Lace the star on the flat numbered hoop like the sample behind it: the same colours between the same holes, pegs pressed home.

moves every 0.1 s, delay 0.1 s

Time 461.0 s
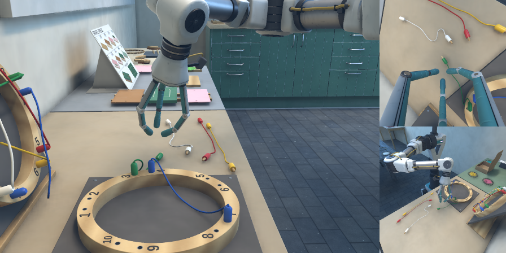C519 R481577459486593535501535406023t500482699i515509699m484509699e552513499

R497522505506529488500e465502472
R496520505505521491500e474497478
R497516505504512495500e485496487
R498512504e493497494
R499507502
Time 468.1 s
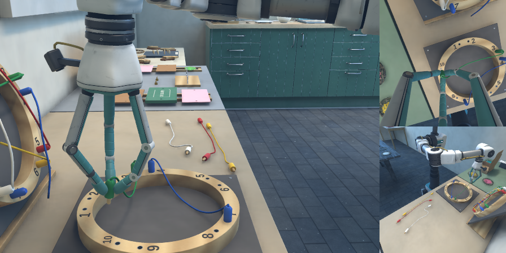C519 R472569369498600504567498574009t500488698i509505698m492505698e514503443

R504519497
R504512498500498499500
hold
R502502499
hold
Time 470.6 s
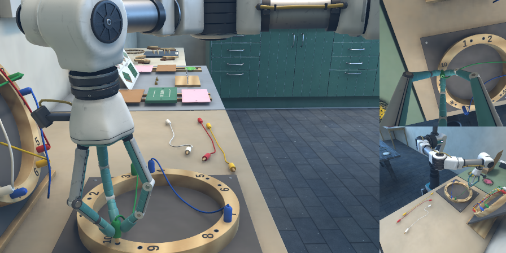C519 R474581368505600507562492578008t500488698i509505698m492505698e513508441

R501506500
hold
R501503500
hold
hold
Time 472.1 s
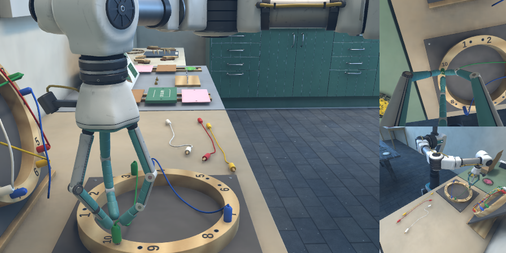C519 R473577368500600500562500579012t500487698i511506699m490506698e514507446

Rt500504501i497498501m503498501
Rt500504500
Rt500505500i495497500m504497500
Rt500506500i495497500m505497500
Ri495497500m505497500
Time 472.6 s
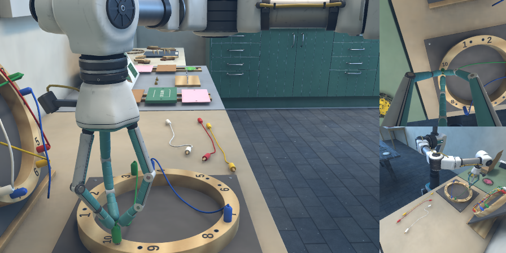C519 R473577367500600500562500579006t500490699i508505700m492505700e514507447

Rt500505500i495497500m505497500
R501502500t500506499i494496499m506497499
R501506500t500507499i493496499m507496499
R501510500t500504498i495496497m505497497
R501512501t500508497i489493495m511493495
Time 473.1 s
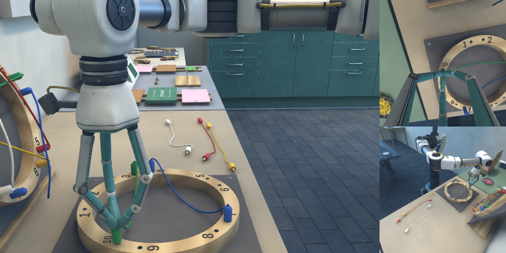C519 R473578368500600500562500579000t500495701i505504702m495504701e515508447

R501514501t500509497i489492495
R501513501
hold
hold
R501511501
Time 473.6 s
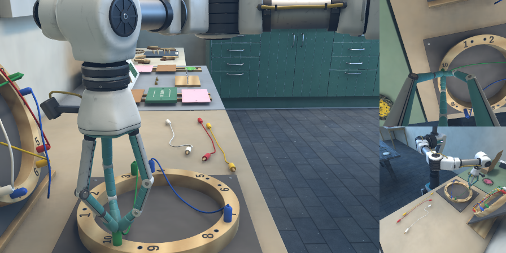C519 R474579368499600499562501579000t500496700i505504701m496504701e515509447

R501510500
R501505500t500507498i490492496m509493496
R500499499t500506498i491493496
R501498499t500502499i495495497m504496497
Rt500494499i503500498m496500498
Rt500489500i509503499m491504499
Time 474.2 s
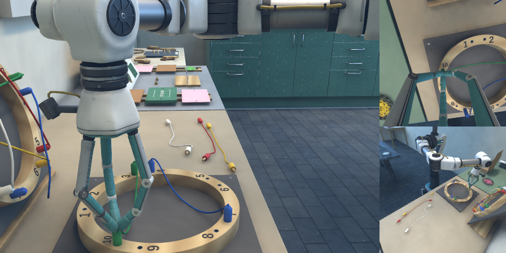C519 R474579368500600500562500579000t500494699i505504700m495504700e515508447

Rt500489500i510504500m491505500
Rt500494500i506504500
Rt500499500m498501500
hold
R501500499
R501505499
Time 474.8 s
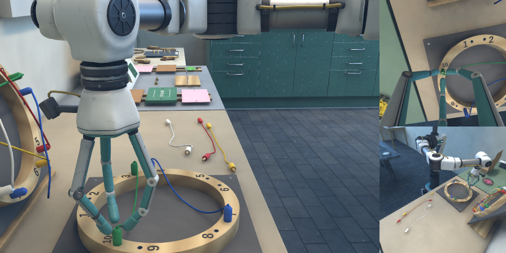C519 R474579368500600500562500579019t500484699i514508699m486508699e515508447

R501510499
R501511499
R501508499
R501504499
hold
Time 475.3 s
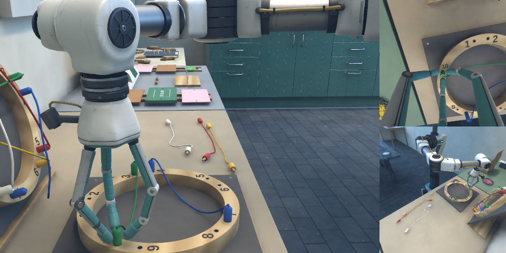C519 R474583368500600500562500579019t500484699i514508699m486508699e515510447

hold
Rt500504500i497498500m504498500
hold
Ri497498500m503498500
Rt500503499i497498499m504498499
R501498499
R501496499t500503499i497498499m503498499
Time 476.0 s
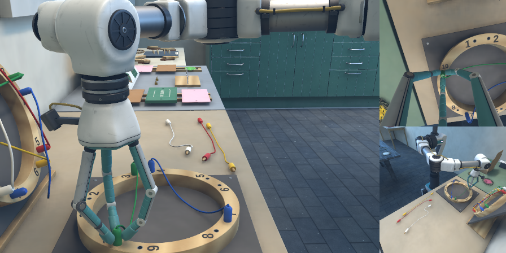C519 R474583368500600500562500579012t500488699i511507699m490506699e515510447

R501495499
hold
R501497499
hold
hold
R501487501t500501500i498499500m502499500
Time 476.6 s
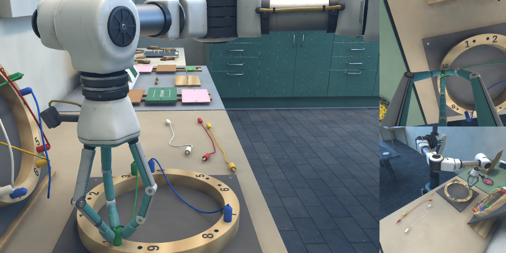C519 R473582368500600500562500579011t500488699i511507699m490506699e515510447

R503476505500500502500t500499500i500499500m501500500
R507464518502498510500i501501500m499501500
R513460533504496518500t500494500i506503500m493504500
R518465547505494527500i505503500m494503500
R520475556506493531500
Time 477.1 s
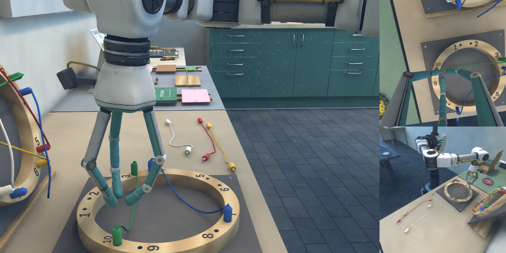C519 R475570376485599502559507580018t500484699i513508699m487508699e517503454

R522486561507492532500e540484566
R522492563508492531500e545490564
R522496565507492528500e554497565
R522498567506492524500
R521499569505492518500
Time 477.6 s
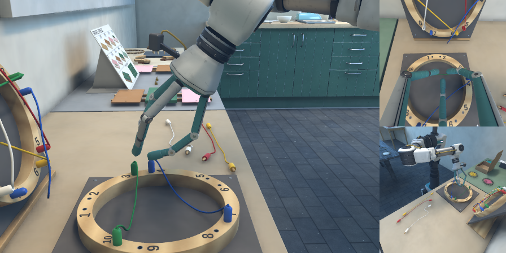C519 R481563408437578507539524589023t500483699i515509699m485509700e542497490

R520501571504492513500
R518502572502492506500
R516504573500491500500
R515505573498490493500
R513506573495489487500
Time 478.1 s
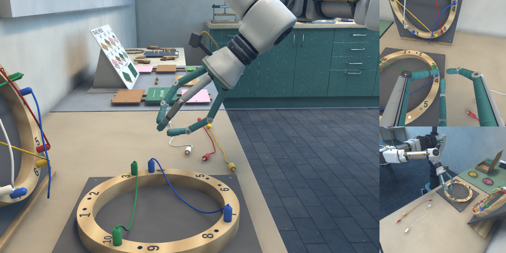C519 R488565437430572500526525593023t500483699i515509699m485509700e577503512

R510507572493488482500
R507509571490487478500e546507504
R505513568488486475500e515504500
R504518563487485473500e489502499
R503523554486485473500
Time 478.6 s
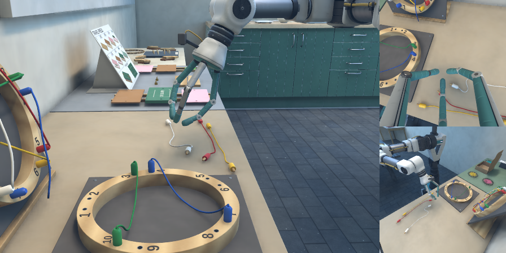C519 R494571468458588478517531594023t500483699i515509699m485509700e607507516

R503528545487486475500
R504529531489490481500
R505527518493494487500
R506520506497497493500
R505514500
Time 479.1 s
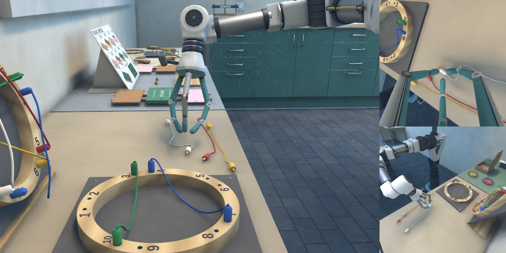C519 R498585483493590458513543589023t500483699i515509699m485509700e592508515

R504508498
hold
hold
R501499499
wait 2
R502507495
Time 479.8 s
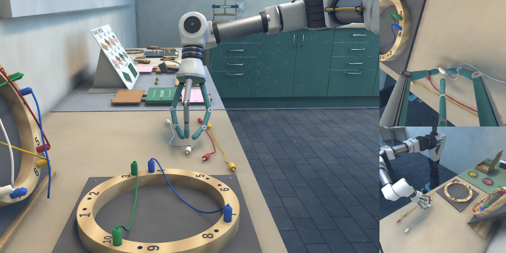C519 R499587483494591458513542590023t500483699i515509699m485509700e592508515

R502515492
R502519491
R502516493
R502509495
R501504497
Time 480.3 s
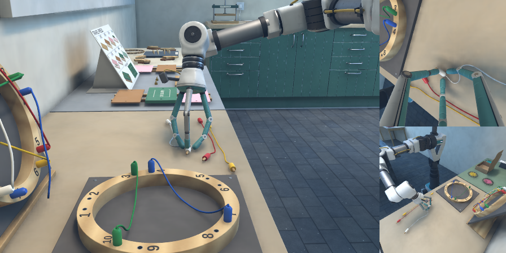C519 R499594481494591458513542590023t500483699i515509699m485509700e591509515

hold
hold
R501500498
R501500496t500499501
R500500495i501500501
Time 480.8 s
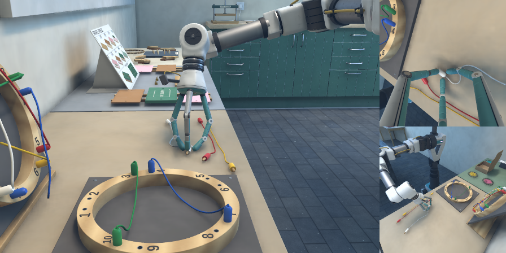C519 R499595480494591458513542590022t500482699i515509699m485508699e591509515

R500500495
Rm499501500
R501500497i501501501
Rm499501501
Rt500502499i496498500m503498500
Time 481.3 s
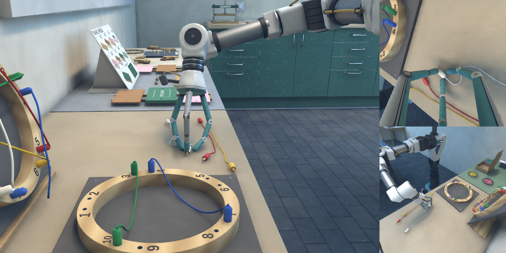C519 R499595479494591458513542590023t500481700i515508699m485509699e591509515

hold
Ri495498500m504498500
Rt500502499i498499499m502499499
Rt500504499i497499499m502499499
hold
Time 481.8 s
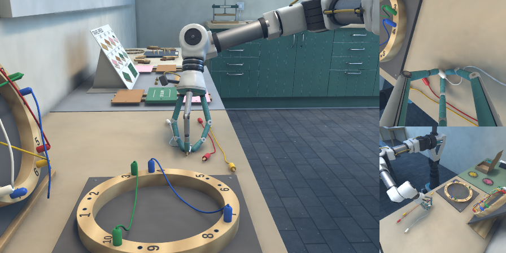C519 R499595479494591458513542590017t500482699i511506699m488507699e591509515

R501497499i498499499
R501493500
R501487499
R501482499
R501481499i498499500m502499500
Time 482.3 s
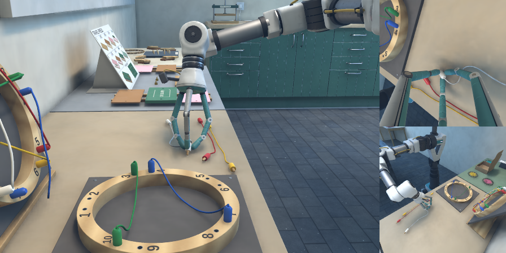C519 R499592479494591458513542590014t500485698i510505698m489506699e591509515

R501484499
R501489499t500501500
Ri498499499m502499499
hold
Rt500502500
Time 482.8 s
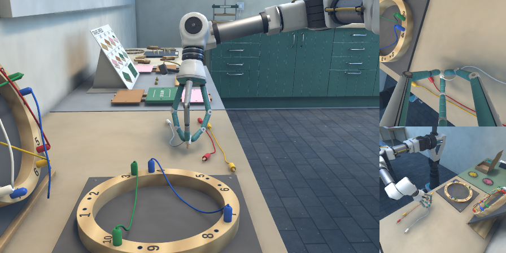C519 R499588479494591458513542590012t500486699i510505699m489506699e592508515

hold
hold
R495490496501500502500t500505498i493496498m507496498
R488481493503500505500t500510496i487493495m513493495
R480471486509501515500t500513495i483491493m517490493
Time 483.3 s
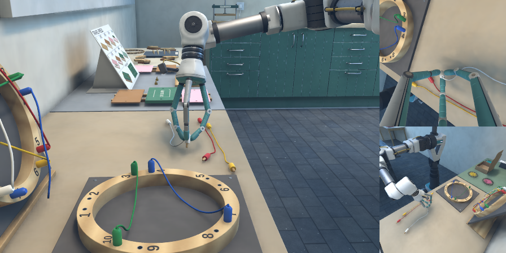C519 R497585478492591459512541590010t500487698i509505698m490506698e592508515

R476465480515501525500
R475462474520502532500i484490493
R473463468522502534500
R471467460522501533500
R470470454522501531500
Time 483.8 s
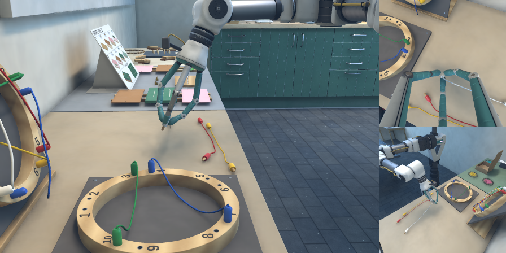C519 R484572470455588484502519598009t500488698i508505698m491505698e598506516

R469474446522500527500e459493495
R468478441521500522500e439487488
R468482436520499515500e420484477
R470487432518499507500e409483466
R472493429515498498500e406483454
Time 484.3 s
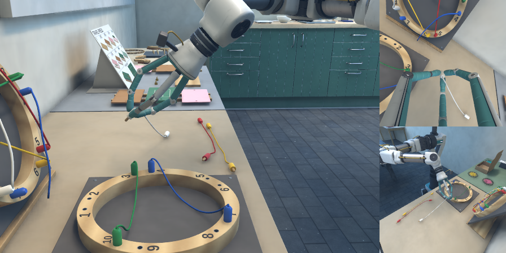C519 R466560444428568510499485599009t500488698i508505698m491505698e569501508

R473497428512498490500e410482444
R475500430508497481500e420482437
R478502431505496474500
R480506434502495468500
R482511437499495466500
